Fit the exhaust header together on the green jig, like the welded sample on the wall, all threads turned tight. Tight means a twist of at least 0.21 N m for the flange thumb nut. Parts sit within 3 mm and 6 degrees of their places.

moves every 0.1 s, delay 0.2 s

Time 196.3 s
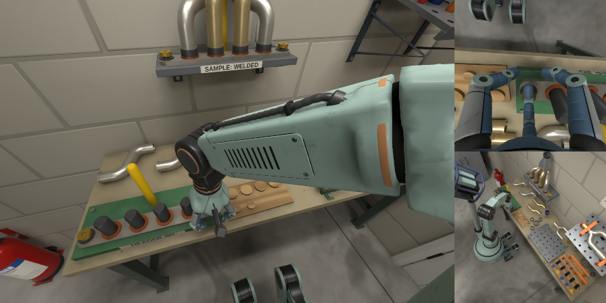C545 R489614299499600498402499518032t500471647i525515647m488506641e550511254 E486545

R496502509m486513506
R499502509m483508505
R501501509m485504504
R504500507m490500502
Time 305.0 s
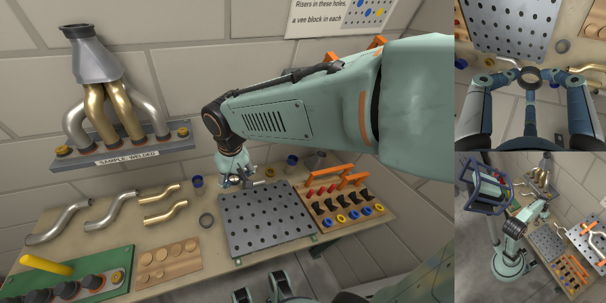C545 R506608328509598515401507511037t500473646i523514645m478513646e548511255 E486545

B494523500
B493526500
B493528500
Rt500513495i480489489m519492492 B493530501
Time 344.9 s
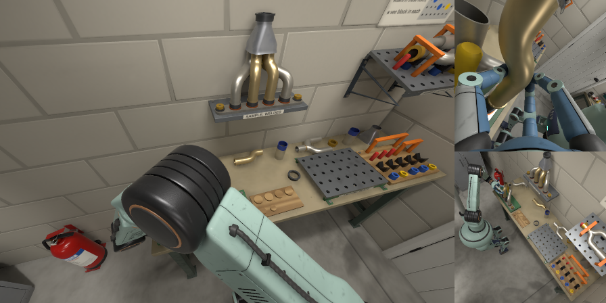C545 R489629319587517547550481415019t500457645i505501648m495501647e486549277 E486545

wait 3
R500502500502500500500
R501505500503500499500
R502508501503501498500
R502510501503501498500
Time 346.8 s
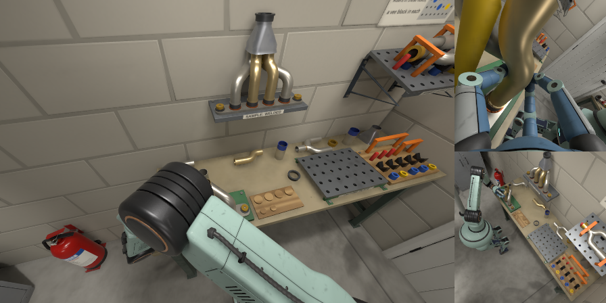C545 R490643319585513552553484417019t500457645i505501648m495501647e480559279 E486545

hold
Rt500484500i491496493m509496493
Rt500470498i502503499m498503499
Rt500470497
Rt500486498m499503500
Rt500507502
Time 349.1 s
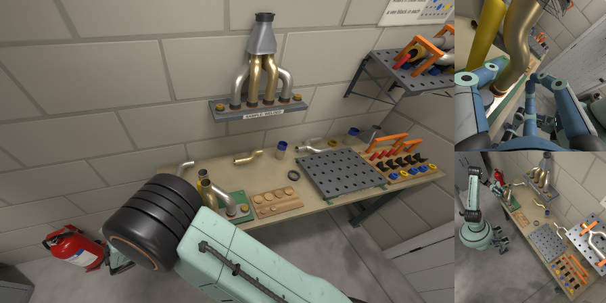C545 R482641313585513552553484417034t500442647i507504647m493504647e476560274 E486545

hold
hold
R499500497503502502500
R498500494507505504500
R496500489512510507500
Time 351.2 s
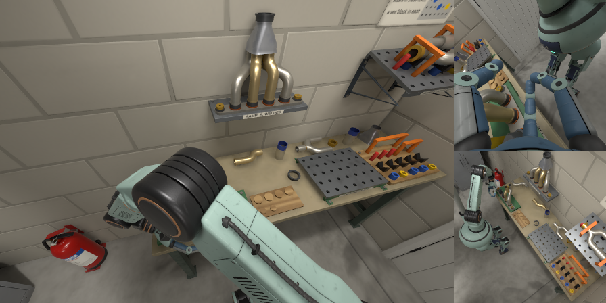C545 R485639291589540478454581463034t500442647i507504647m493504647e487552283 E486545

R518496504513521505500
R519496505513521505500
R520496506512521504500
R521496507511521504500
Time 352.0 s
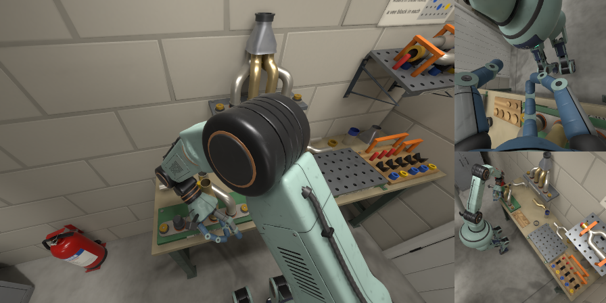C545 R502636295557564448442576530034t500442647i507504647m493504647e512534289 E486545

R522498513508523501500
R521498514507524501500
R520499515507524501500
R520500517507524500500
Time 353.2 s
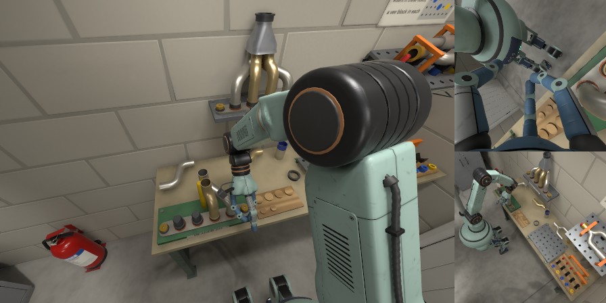C545 R518636309512577438484563576034t500442647i507504647m493504647e535527290 E486545

R514506525503528498500
R512507527502528497500
R511508529501528496500
R510510529499528496500
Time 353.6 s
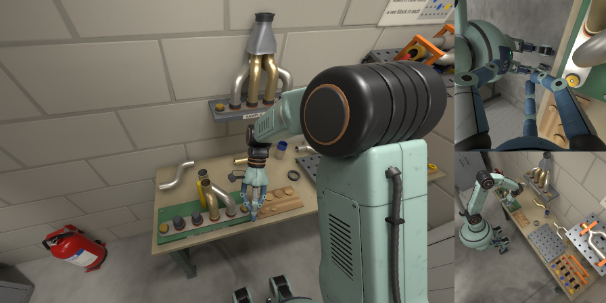C545 R524639320489580441519560578034t500442647i507504647m493504647e541529295 E486545

R509510530499528496500
R508511532498529496500
R507512533496530496500
R506513535494530495500
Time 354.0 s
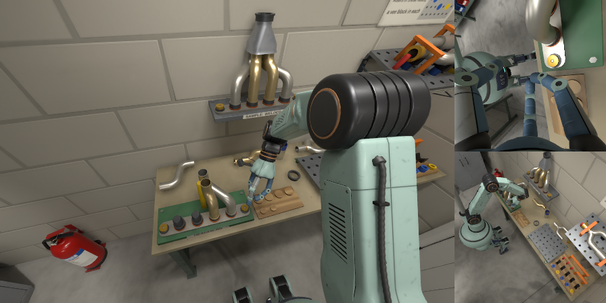C545 R527643334470580448554559560034t500442647i507504647m493504647e547534302 E486545

R506513536493530495500
R505513536492530495500
R506514537490531494500
R506513537490531494500
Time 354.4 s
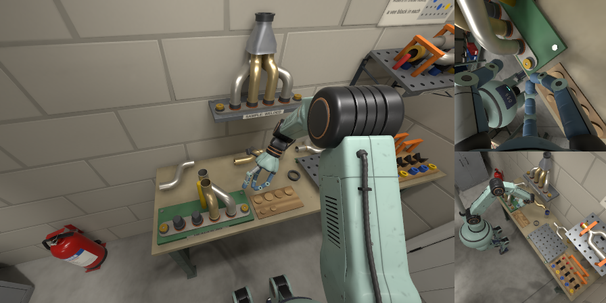C545 R529649350454578457578558522034t500442647i507504647m493504647e552543311 E486545

R506513538489532493500
R506513538488532493500
R506513539488532494500
R506513539488531494500
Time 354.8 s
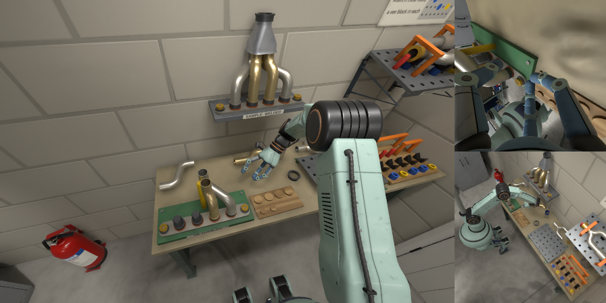C545 R531655366444577468583549473034t500442647i507504647m493504647e557553319 E486545

R507513538488531495500
R507512537488531496500
R507512537487531497500
R507512537487530499500
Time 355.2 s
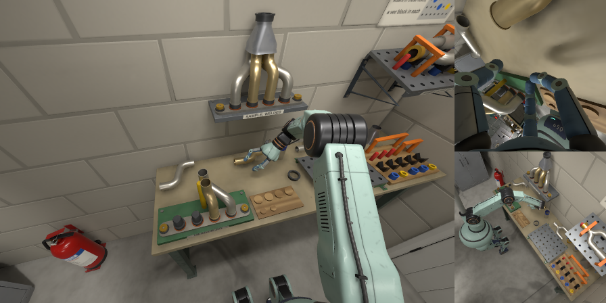C545 R534660384438576481563533430034t500442647i507504647m493504647e561564324 E486545

R506511534488527501500
R505508525491521501500
R502505515494513501500
R500502508497506501500
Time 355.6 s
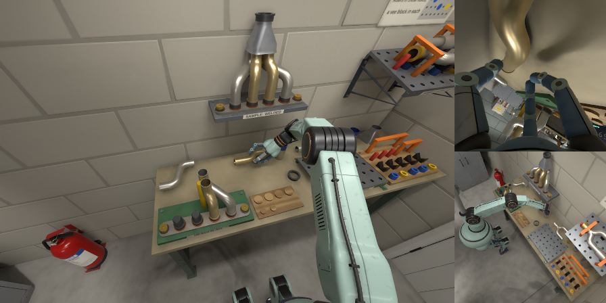C545 R537665398434574493530518406034t500442647i507504647m493504647e564576328 E486545

R500501503
hold
hold
hold
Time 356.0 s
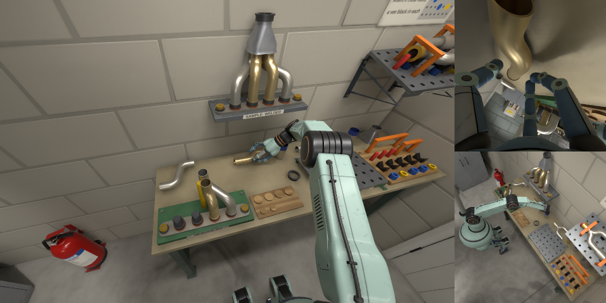C545 R537665400433574494525515404034t500442647i507504647m493504647e565578329 E486545

hold
R500500500500501500500
hold
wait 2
R494506497496500498500
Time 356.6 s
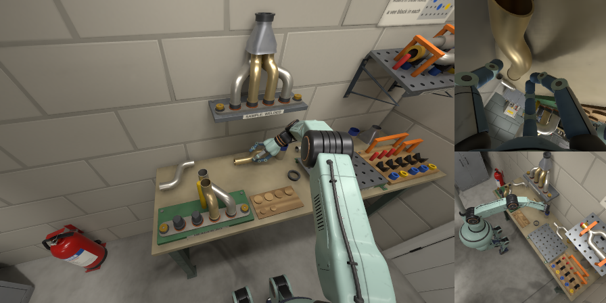C545 R537665400433574495525515404034t500442647i507504647m493504647e565578329 E486545

R487512496492500497500
R484514497490500497500
R487513498491500498500
R490509501494500499500
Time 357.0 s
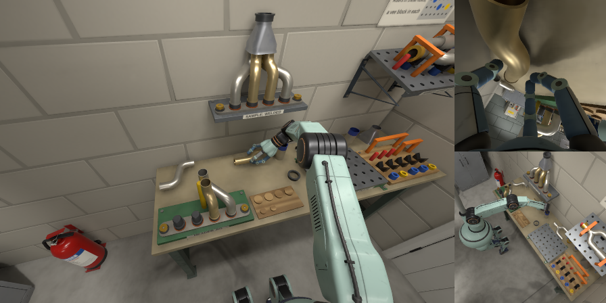C545 R533669399435575487525505403034t500442647i507504647m493504647e562583330 E486545

R494505503496500499500
R497502502
R499501501
hold
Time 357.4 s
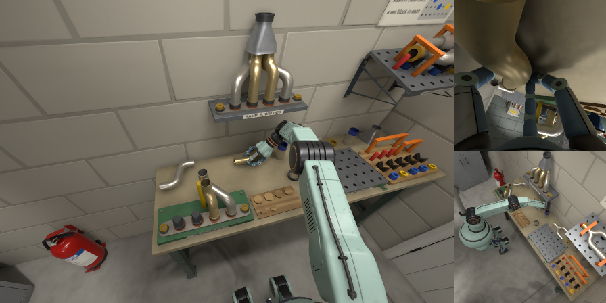C545 R530672399437575482525498403034t500442647i507504647m493504647e560590332 E486545

hold
Rt500506500i496498500m504498500
hold
Rt500505499
Rt500504500
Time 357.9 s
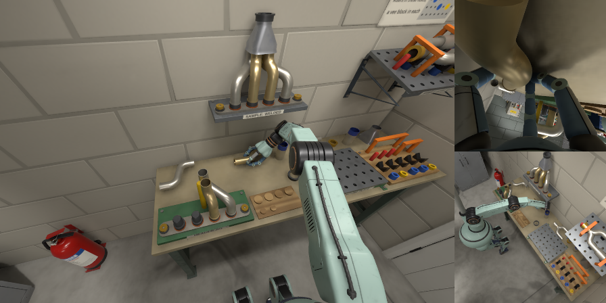C545 R530672400437575482525498403031t500445647i507503648m493504648e560590332 E486545

Rt500505500
Rt500505500
Rt500505500
Rt500512498i483491489m517491489
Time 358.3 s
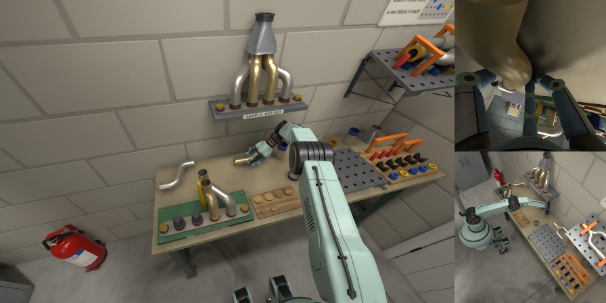C545 R530672400437575482525498403026t500451647i507502648m493503648e560590332 E486545

Rt500524495i470484475m530483475
Rt500534489i462480461m538479460
R500499499m537479461
R501496496t500534488i461480461m538479461
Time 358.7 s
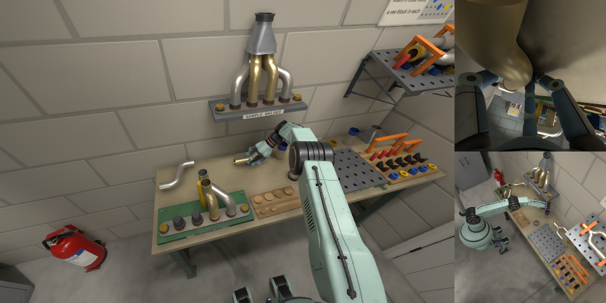C545 R530672399437575482525498403022t500454647i505500647m495502647e560590332 E486545

R502492491t500533489
R503485480502496502500t500533489
R502478468504492505500
R499476461506485509500
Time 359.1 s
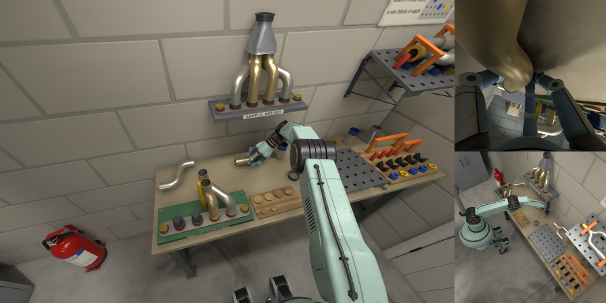C545 R530670396436575482526498403021t500455646i505500647m496502647e560582330 E486545

R495475457508479513500
R492476457510476515500
R491477459511476515500
R490478461511476515500
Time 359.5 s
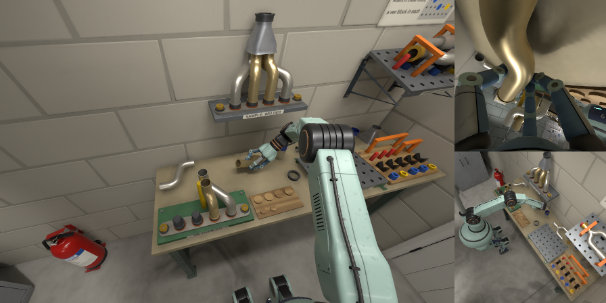C545 R529660379431567473548514413020t500456646i505501647m496502647e561567325 E486545

R490478462511476516500
R490479464511476517500
R489480464511476517500
R489480466510476516500
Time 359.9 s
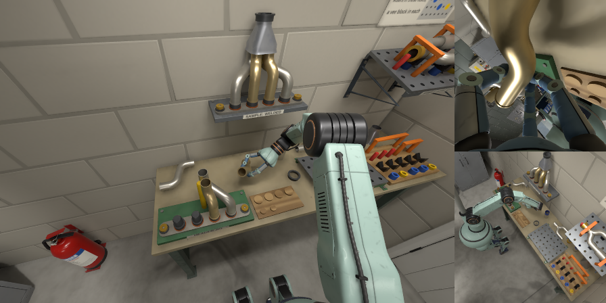C545 R525650361429556458568540438020t500456646i505501647m496502647e558559321 E486545

R489479466510476516500
R489479467510476516500
R489479469509477516500
R489480470508477516500
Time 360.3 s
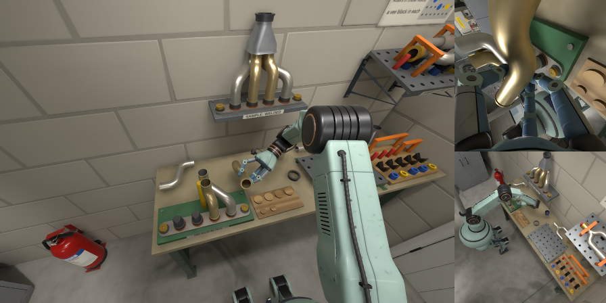C545 R520641345434547441571564472020t500456646i504501647m495502647e554552318 E486545

R489481471508477515500
R489481473507477515500
R488481474507477516500
R488482475506477516500
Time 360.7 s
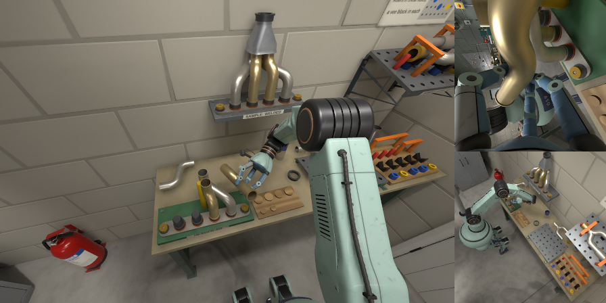C545 R516633332447542426559581504020t500456646i504501647m495502647e547547314 E486545

R488484475505477515500
R488485477505478515500
R487485478505478515500
R486487480504478515500
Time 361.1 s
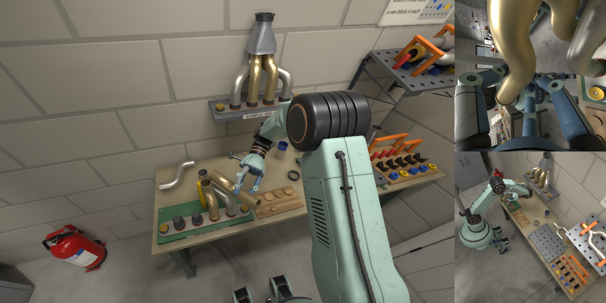C545 R511625320466539414533590528020t500456646i504502647m495502647e540542309 E486545

R486488481503478515500
R486489482503478515500
R485491483503478515500
R484492485502478514500
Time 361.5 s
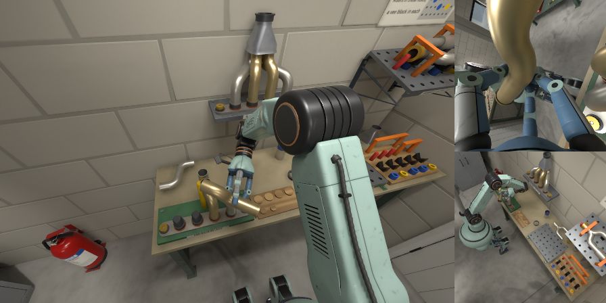C545 R506620311488539409500592539020t500456646i504502647m495502647e532539304 E486545

R484493486502478514500
R484495487501478514500
R484497488500478514500
R483498489499478514500
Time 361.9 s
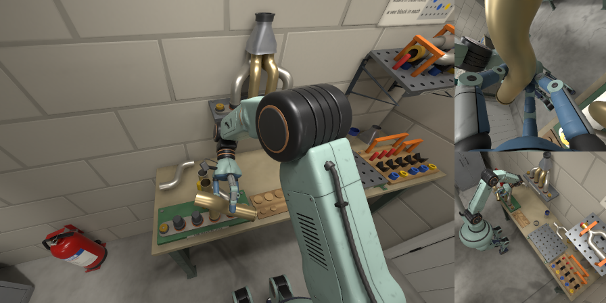C545 R500617304510542410468587537020t500456646i504502647m495502647e524537300 E486545

R483498490499478513500
R483499492498478513500
R483500493497477513500
R483502495496477513500
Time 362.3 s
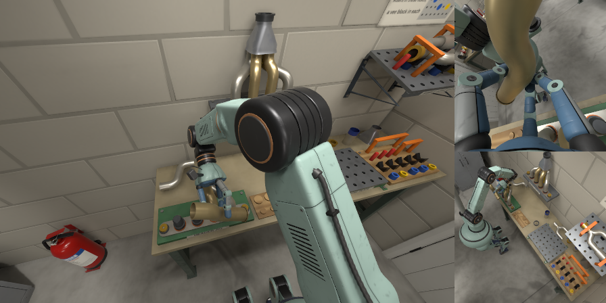C545 R493616300531545417440578520020t500456646i504501647m495502647e516538296 E486545

R484502496495478512500
R484503497495477512500
R484503499494476513500
R485504501493477513500
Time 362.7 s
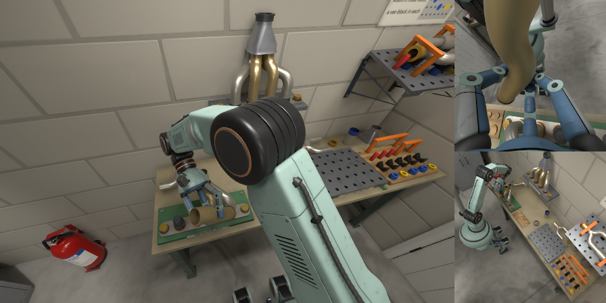C545 R486617298550548428424565491020t500456646i504501647m495502647e507541293 E486545

R485505502492477512500
R485505504492476512500
R486505506491476513500
R488505508491476512500
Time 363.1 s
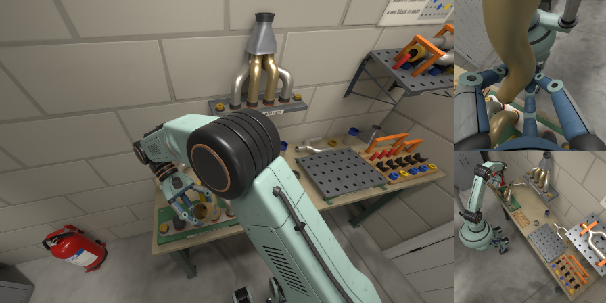C545 R480620299564552443423547456020t500456646i504501647m495502647e500544290 E486545

R489506510491475512500
R489506511491475511500
R490507511491475509500
R491507513490475508500
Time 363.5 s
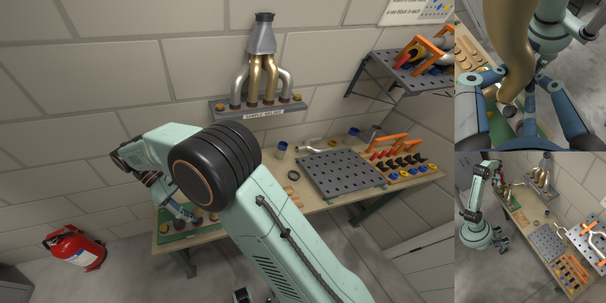C545 R475622304572558461439525424020t500456646i504501647m495502647e495547287 E486545

R492508514491475507500
R492510515492475506500
R493511514493477505500
R496511509495485503500
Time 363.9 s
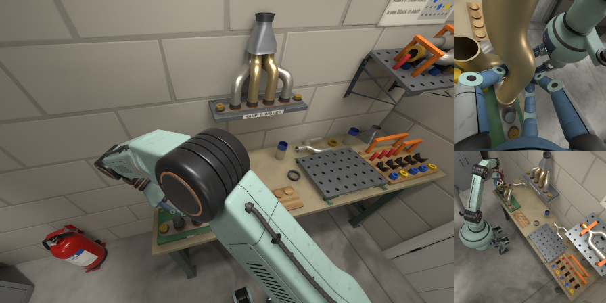C545 R471626310576562481471506405020t500456646i504501647m495502647e491549285 E486545

R499510503498494501500
R499506501
R500502500501500500500
R500500500
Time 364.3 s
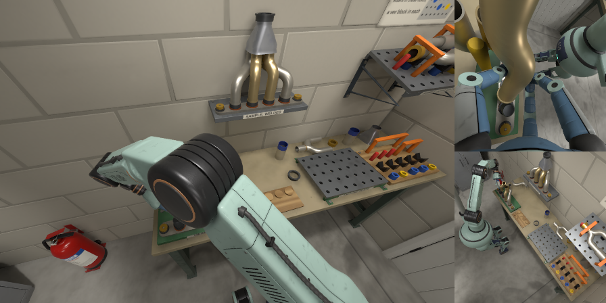C545 R469631314576564490489498401020t500456646i504501647m495502647e490550285 E486545

hold
hold
hold
hold
